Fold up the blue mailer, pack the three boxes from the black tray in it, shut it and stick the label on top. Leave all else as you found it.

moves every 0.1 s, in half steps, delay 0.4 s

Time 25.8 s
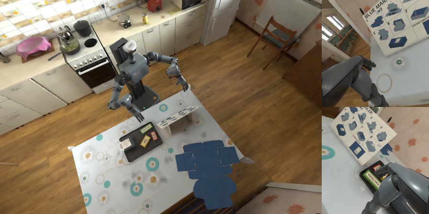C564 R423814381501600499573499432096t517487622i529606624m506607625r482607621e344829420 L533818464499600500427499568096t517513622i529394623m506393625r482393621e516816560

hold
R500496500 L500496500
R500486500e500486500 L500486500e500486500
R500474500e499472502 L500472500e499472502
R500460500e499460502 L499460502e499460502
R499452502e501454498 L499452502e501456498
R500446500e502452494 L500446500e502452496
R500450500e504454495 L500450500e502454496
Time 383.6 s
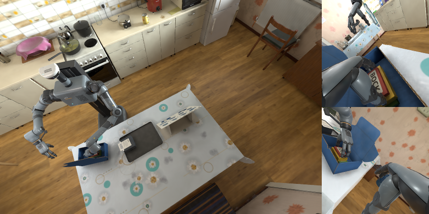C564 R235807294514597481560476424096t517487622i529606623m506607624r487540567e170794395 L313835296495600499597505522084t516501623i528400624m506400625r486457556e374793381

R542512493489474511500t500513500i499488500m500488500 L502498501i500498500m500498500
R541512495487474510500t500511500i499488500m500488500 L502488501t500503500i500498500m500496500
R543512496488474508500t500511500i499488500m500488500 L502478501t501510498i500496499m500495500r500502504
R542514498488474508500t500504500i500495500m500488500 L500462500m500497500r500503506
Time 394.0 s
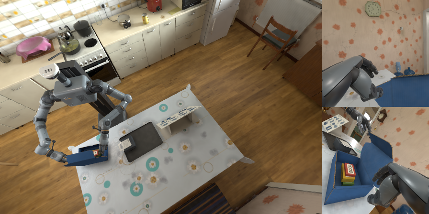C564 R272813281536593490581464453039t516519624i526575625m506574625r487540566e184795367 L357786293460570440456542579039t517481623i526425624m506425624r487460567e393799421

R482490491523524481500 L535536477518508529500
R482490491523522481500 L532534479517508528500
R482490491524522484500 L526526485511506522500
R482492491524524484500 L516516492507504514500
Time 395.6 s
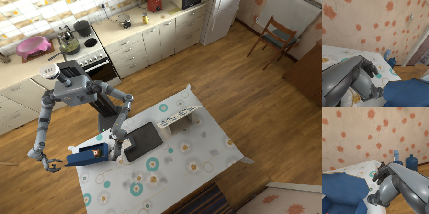C564 R263803265579561505512492401039t516519624i526575625m506574625r487540566e190801368 L371802284424555466458499591039t517481623i526425624m506425624r487460567e400787414

hold
hold
R506500507 L493500501
R513500512500502500500 L484500502
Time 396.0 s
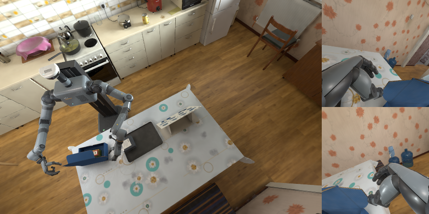C564 R265801259584555502501502400039t516519624i526575625m506574625r487540566e193801365 L371802284424555466458499591039t517481623i526425624m506425624r487460567e400787414

R526502517 L470502501
R538500518500502500500t501506500i500497500m500497500 L458502498500498500500t500497500i500502500m500503500
R542500515500502500500t501508500i499494500m500495500 L453502494t500495500i500504500m500505500
R539500509m500495500 L460500492
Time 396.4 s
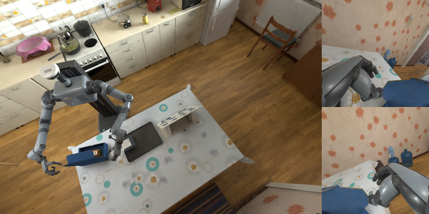C564 R265801259584555501501501400039t516519624i526575625m506574625r487540566e193802365 L371802284424555466458499591039t517481623i526425624m506425624r487460567e400787414

R526500506t500506500i499494500m500494500 L474500494t500496500i500504500m500505500
R514500503t500505500i499494500m500494500 L486500497t500497500i500504500m500505500
Rt500505500i499494500m500494500 L493500497t500497500m500505500
R502498501t500506500i499494500m500494500 Lt500497500i500503500m500505500
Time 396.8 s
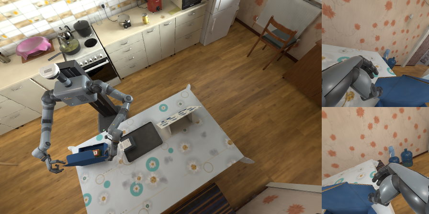C564 R272801263584555500499502400032t517523624i526572625m506572625r487540566e196804366 L363803284424555465457499590035t517479623i526427624m506428624r487460567e398790413

R502500501t500506500i499494500m500494500 L498500499t500497500i500503500m500505500
R504500502t500506500i499494500m500494500 Lt500497500i500503500m500505500
Rt500506500i499493500m500494500 L497498501t500497500i500503500m500505500
R502498501t500506499i499493499m500494499 Lt500497500i500504500m500505500
